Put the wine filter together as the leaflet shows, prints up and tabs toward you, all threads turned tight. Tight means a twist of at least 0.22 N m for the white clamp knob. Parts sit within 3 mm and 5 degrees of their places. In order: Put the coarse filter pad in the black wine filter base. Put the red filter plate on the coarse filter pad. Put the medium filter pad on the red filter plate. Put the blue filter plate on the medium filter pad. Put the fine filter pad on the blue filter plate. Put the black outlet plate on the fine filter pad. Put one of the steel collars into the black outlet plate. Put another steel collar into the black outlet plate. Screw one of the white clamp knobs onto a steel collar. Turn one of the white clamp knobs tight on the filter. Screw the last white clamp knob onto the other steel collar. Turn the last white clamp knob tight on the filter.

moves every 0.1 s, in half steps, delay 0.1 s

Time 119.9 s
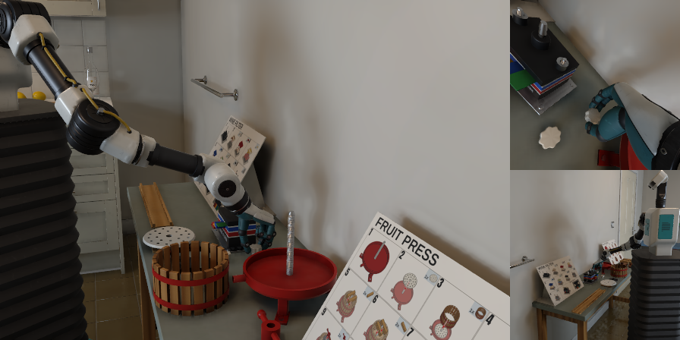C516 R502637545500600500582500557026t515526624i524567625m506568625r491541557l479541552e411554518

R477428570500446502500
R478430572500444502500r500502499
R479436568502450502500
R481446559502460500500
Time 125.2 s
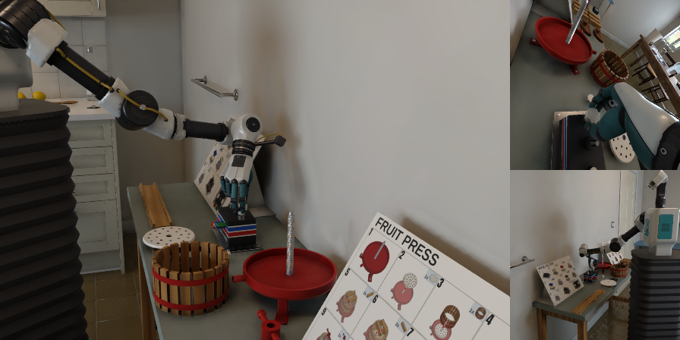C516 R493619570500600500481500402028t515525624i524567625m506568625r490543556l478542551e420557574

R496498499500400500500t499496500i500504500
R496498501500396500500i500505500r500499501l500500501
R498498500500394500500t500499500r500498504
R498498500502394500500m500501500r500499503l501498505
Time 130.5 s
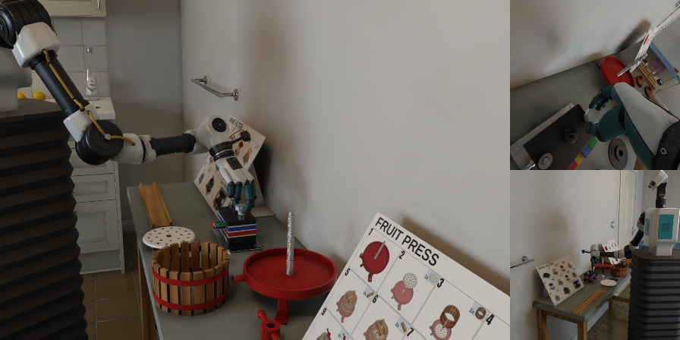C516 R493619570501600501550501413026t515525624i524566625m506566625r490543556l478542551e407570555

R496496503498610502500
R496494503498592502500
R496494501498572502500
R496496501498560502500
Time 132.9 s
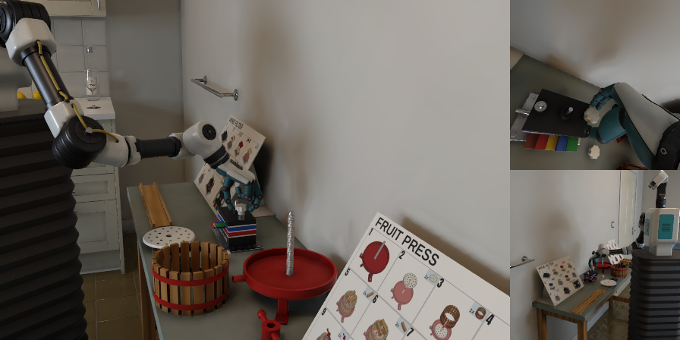C516 R492619570500600499599500511039t515520624i524574625m506574626r490541565l478539559e401565523

R502496500502418502500
R502496500502426502500
R500496500502430500500
R502496500502434500500
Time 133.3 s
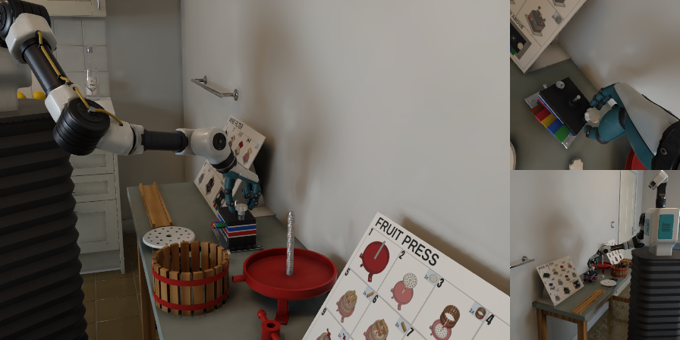C516 R492619570500600499577500564039t515520624i524574625m506574626r490541566l478540559e407553513

R502496500500436502500
R502496500500434502500
R500496502500430502500
R500494502500428500500
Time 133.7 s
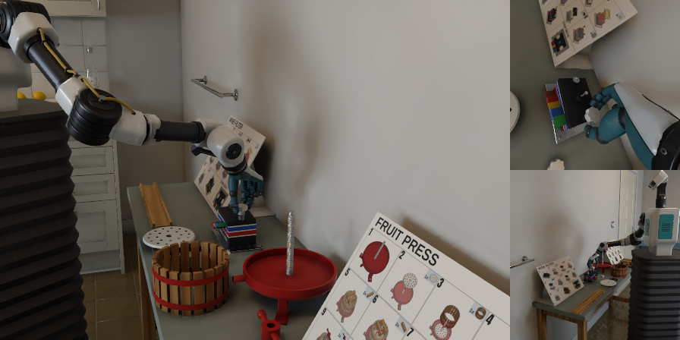C516 R493620569500600499535501594039t515520624i524574625m506574626r490541566l478540559e415548517

R498494502500424500500
R498496500500420500500
R496496503500432500500
R495496505500462502500
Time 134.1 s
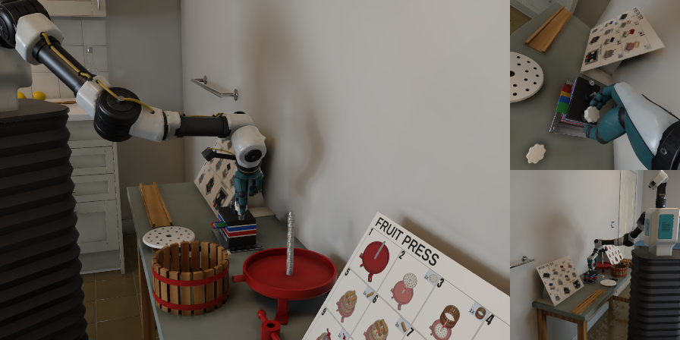C516 R493619570501600500489500599039t515520624i524574625m506574626r490541566l478540559e422549529

R494496501
hold
hold
hold
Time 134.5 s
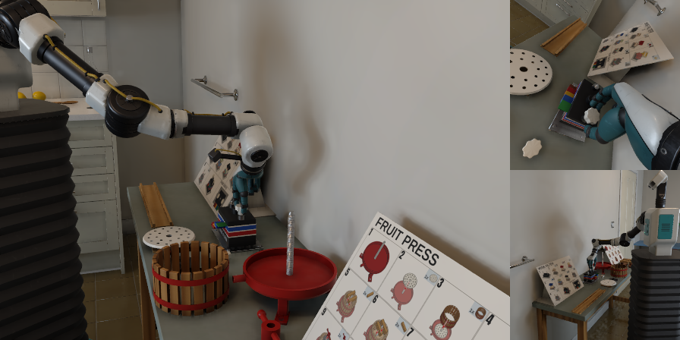C516 R493619570500600500479500598039t515520624i524574625m506574626r490541566l478540559e425549536

hold
R496496501500502498500t500510500i500489500m500489500
R496496501500504498500t500511500i500488500m500487500
R496496499500508500500t500511500i500487500m500487500
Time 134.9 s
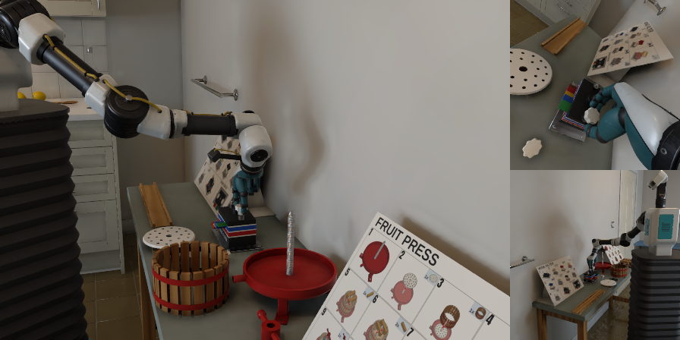C516 R493619570500600500480500598028t514524625i524567626m507568626r490541566l478540559e425549535

R498496498500516500500t501502499i499497499m500498499
R498496498500530500500t502510497i499495498m499496497r500500499l500500499
R497498496500544500500t503518495i498492497m499493496r500500497l501500497
R497496496500560500500t503520495i498490497m499491496
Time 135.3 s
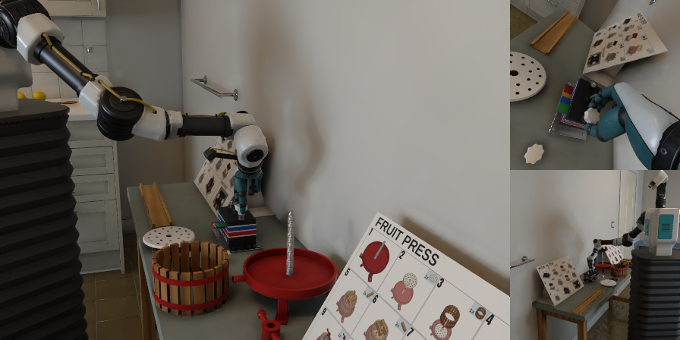C516 R493619570500600500495500600027t514525624i524567626m506567626r490541565l478540559e423549531

R498496498500570498500t503520495i498488497m500490496r500500497
R498496498500574498500t502519495r500500497l500500498
R498496500500574500500l500500498
R496496501500570500500t502518495r500500497l500500498
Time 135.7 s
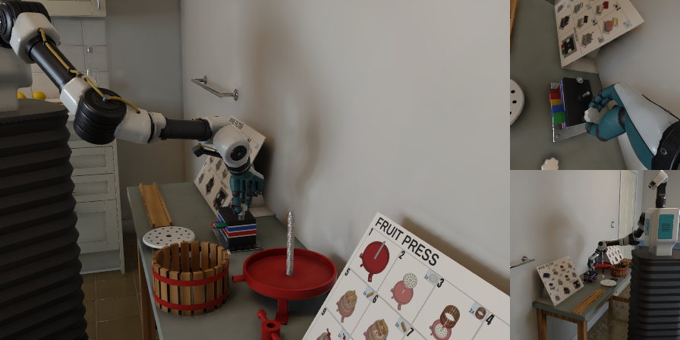C516 R493619570500600500540500591026t514526624i524567626m506567626r490541561l479540556e416548517

R496496501500568498500r500500497l500501498
R496496501500568498500
R498496500500570498500i498488496r500501498l500501498
R498496500500572500500
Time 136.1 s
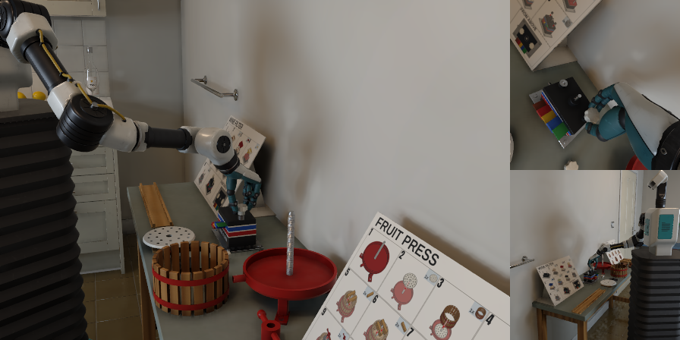C516 R492619570500600500578500563026t514526624i524567626m506567626r490541558l479541553e409551512

R498496500500578500500
R498496502500592500500r499501499l500501499
R498496502498604498500
R498496500498610498500
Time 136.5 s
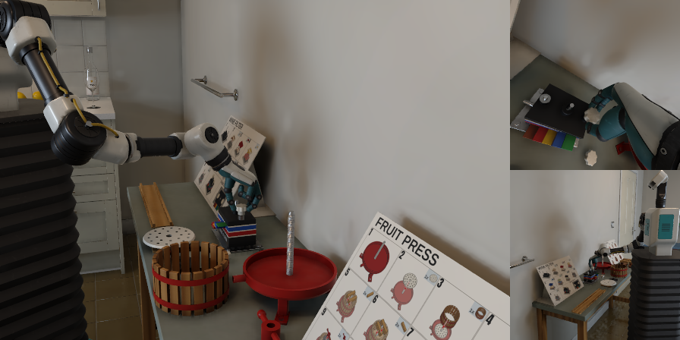C516 R492619570499600501600500510026t514526624i524567626m506567626r490542557l478541552e402561519

R498496500498612500500t503519495r500501499
R498496502498612500500
R498496502498610500500
R498496502498612500500
